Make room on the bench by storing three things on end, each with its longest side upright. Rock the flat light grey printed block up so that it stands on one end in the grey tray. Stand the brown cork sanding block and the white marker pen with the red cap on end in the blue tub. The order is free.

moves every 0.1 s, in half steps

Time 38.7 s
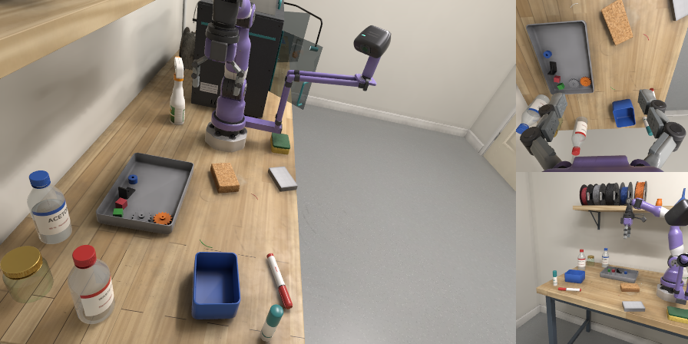C537 R490574420500600500600500495082

hold
R501508496502500501500
R504518493504498499500
R508540488509494498500
R513566481513490497500
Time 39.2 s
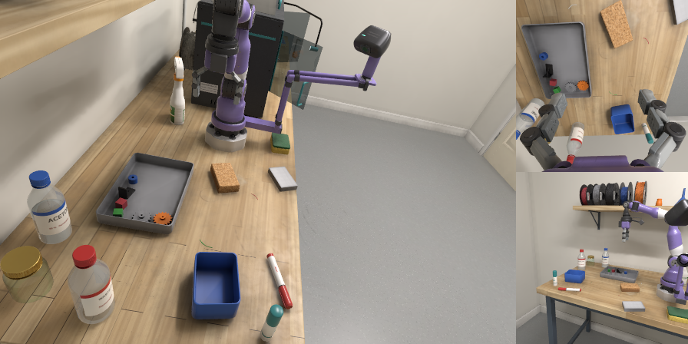C537 R491581418501600505600500499082

R522586479517486498500
R530602481521482499500
R538608490521478498500
R546608500521476498500
R549604511521474499500
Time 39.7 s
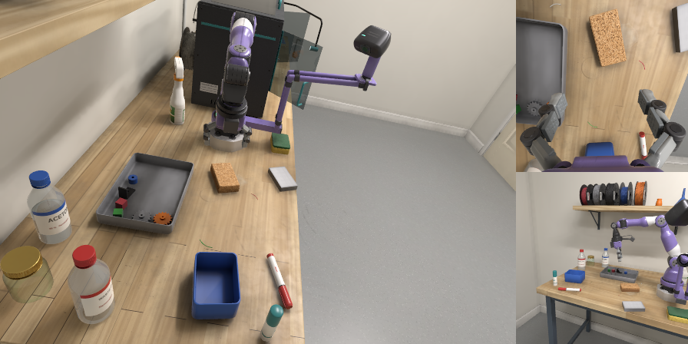C537 R502610415499597526598497518082

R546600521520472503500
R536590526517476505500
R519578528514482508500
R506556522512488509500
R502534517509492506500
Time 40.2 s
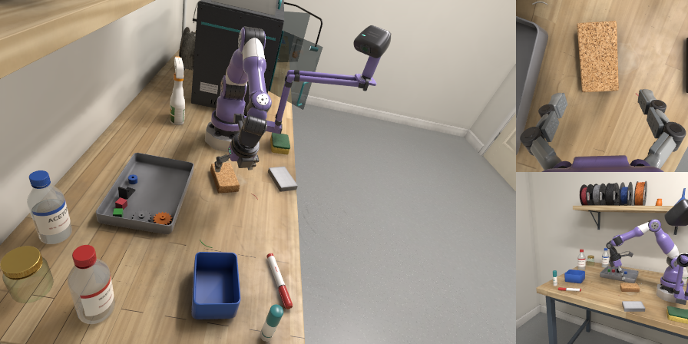C537 R508631422486591539594499535082

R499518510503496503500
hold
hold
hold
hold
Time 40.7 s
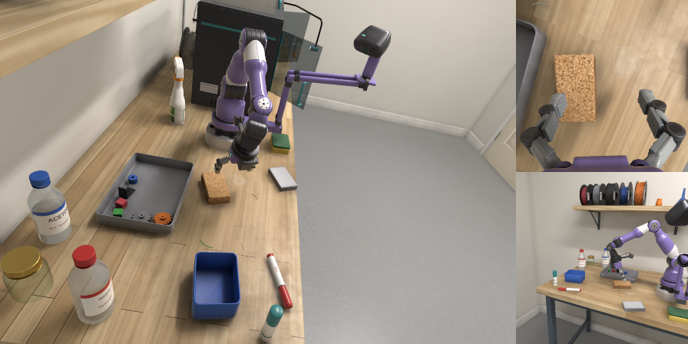C537 R508632423485591540593500536082

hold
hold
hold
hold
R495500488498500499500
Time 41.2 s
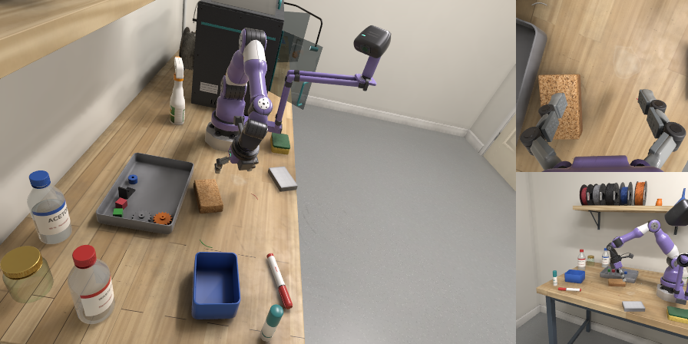C537 R508632422485591539593500536082

R489500472494500498500
R478502451488502497500
R469502431485504496500
R468500427485502494500
R468500433485502494500
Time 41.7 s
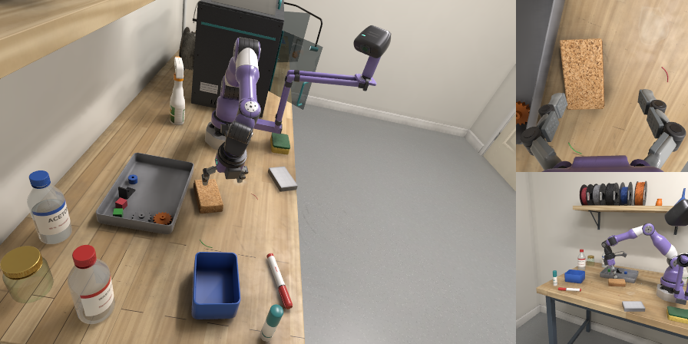C537 R501632406490595530594499534082

R476500450486502496500
R486500469
R493500486496500501500
hold
hold
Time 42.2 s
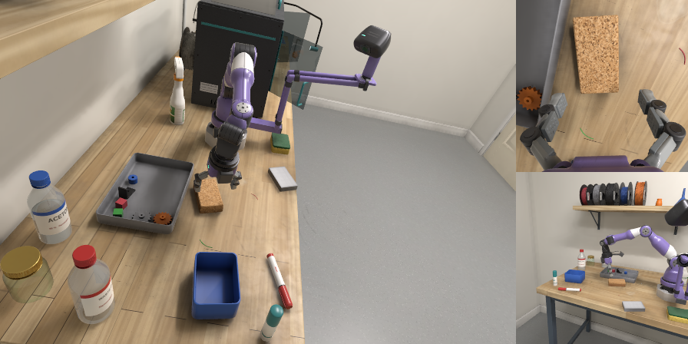C537 R498632401491597525594500533082

R499508502
R499516504
R498528508
R497538512
R497544510
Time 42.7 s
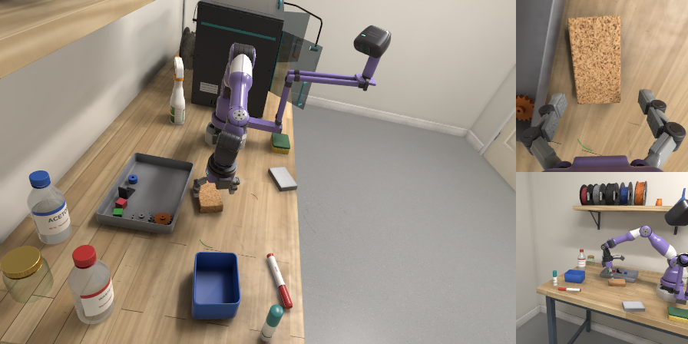C537 R498639403491596525594500533082

R498542508
R498534506
R499528502501500498460
R500520500501500498460
R498510499498500499460
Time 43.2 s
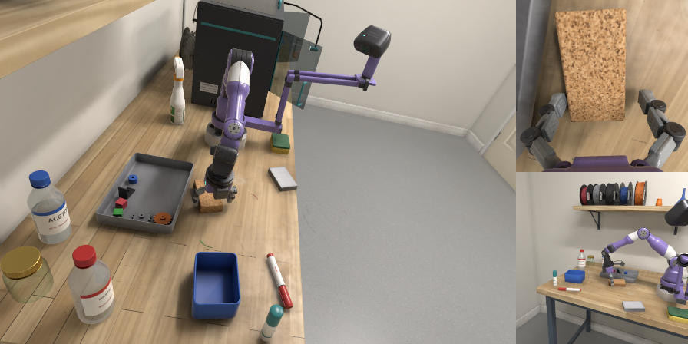C537 R497647403492597525594500533082

R500504500
R500502500500500500460
R500500500500500500460
R499502502500500500490
R500502500500500500490
R500502500500500500490
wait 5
R500492500
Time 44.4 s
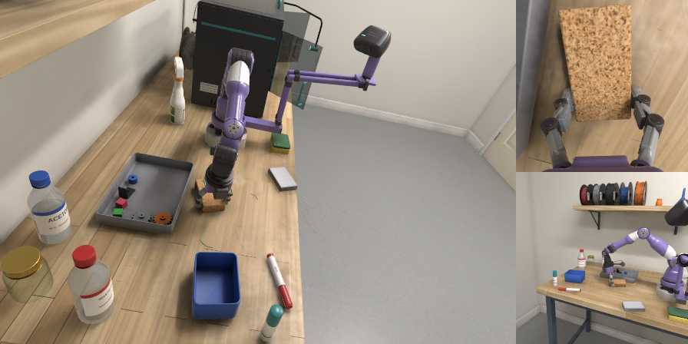C537 R497647403492597524594500533061

R501476498
R500452492
R503432482498500501500
R506416462482500499500
R508406440463500498500
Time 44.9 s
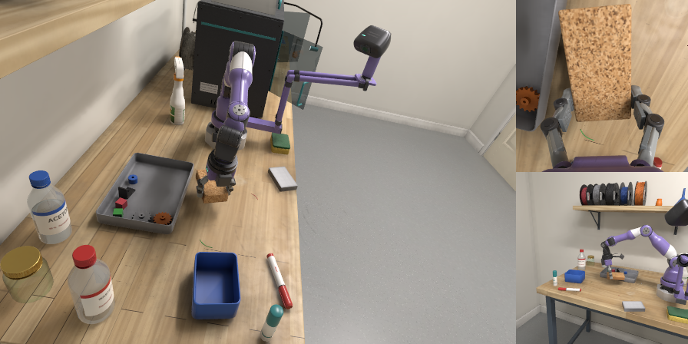C537 R498633399492598518594502533061

R511410420451500497500
R515422407444500493500
R516436396439500490500
R516448395439500488500
R516460396440502486500
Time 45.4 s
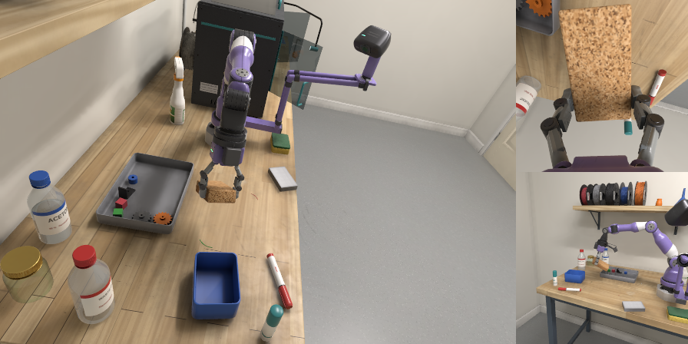C537 R502613373499594467595511530061

R515470400440502486500
R515480407444502485500
R515488415446502483500
R513494423449502482500
R511500430451502481500
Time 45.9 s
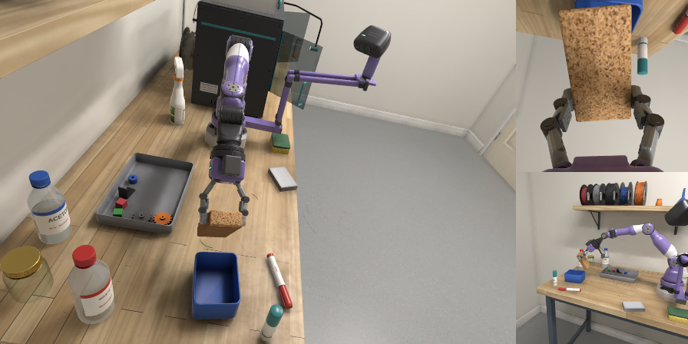C537 R506608349510566425597510521061

R511506437453500481500
R509510444457500482500
R506510456463500484500
R505510468469500485500
R503510480478500488500
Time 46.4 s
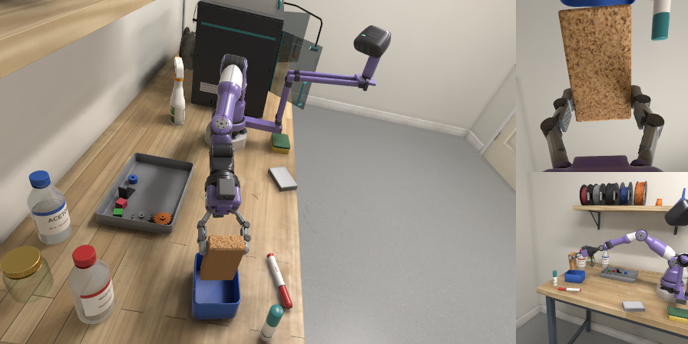C537 R508609335517532407598502519061

R501508488488500492500
hold
hold
hold
R500510500
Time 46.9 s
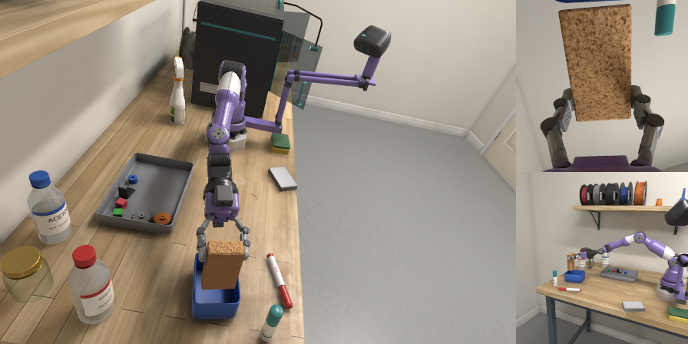C537 R508611333518526405598500519061

R500522500
R500538500499500498500
R498552499
R498556501
R499552502
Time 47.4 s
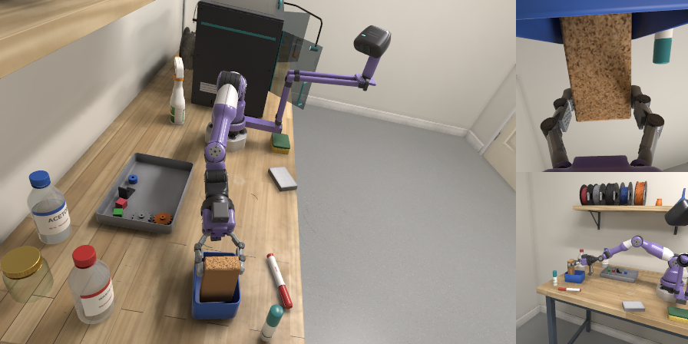C537 R508623333519525405598499519061

R500540500
R500528500
R500516500
R500506500
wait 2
R500500500500500500521
hold
